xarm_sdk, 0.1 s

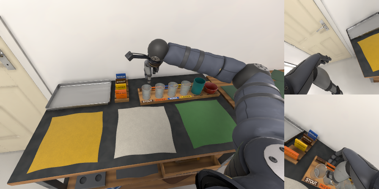R 569 -322 140, -1 -1 -100, 92 -40 0, 24, tips 15 28 124, 24 66 125, 6 67 125, -10 40 66, -21 39 60. L 465 396 226, 0 0 -100, -100 0 0, 96, tips 15 12 123, 21 -106 124, 4 -106 125, -13 -107 122, -28 -104 102. Base. Head -29 43. Camera 123 -40 522, 64 -35 -68, -48 -88 0
right.set_servo_cartesian([569.0, -321.7, 140.2, -179.8, 0.5, 66.3])
right.set_gripper_position(211)
right.move_thumb(15.2, 27.7, 124.1)
right.move_index(23.6, 66.4, 125.1)
right.move_middle(6.3, 66.6, 125.4)
right.move_ring(-9.7, 40.2, 66.0)
right.move_little(-21.4, 38.9, 59.6)
left.set_servo_cartesian([464.8, 395.7, 226.0, 180.0, 0.0, -90.0])
left.set_gripper_position(850)
left.move_thumb(15.0, 12.0, 123.1)
left.move_index(21.1, -105.7, 124.2)
left.move_middle(4.0, -106.2, 125.3)
left.move_ring(-12.6, -106.9, 121.5)
left.move_little(-28.2, -104.4, 102.2)
base.move(0.0, 0.0, 0.0)
head.move(-28.7, 43.1)

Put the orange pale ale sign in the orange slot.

right.set_servo_cartesian([585.6, -279.2, 139.1, -179.9, 0.0, 68.3])
right.set_gripper_position(212)
right.move_thumb(15.3, 27.5, 124.0)
right.move_index(23.6, 66.6, 125.1)
right.move_middle(6.3, 66.4, 124.7)
right.move_ring(-9.7, 40.2, 65.8)
right.move_little(-21.3, 38.7, 60.2)
left.set_servo_cartesian([464.8, 395.8, 225.9, 180.0, 0.0, -90.0])
head.move(-28.6, 43.1)
